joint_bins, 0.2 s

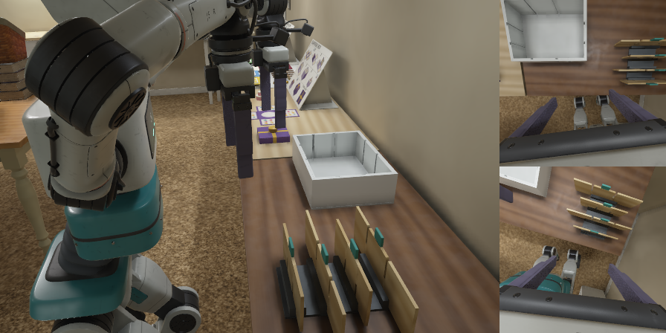R joints -21 133 61 114 139 -97 58, 306 -211 307, 0 0 -100, 0 -100 0, 128. L joints 127 16 -98 81 124 -98 65, 438 50 283, 0 0 -100, 0 -100 0, 128. Torso joints 285. Base. Camera 217 -826 592, 16 88 -45, 98 -20 -5

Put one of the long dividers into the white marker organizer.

128 128 128 128 128 128 128 255 128 128 128 128 128 128 128 255 128 139 128 114
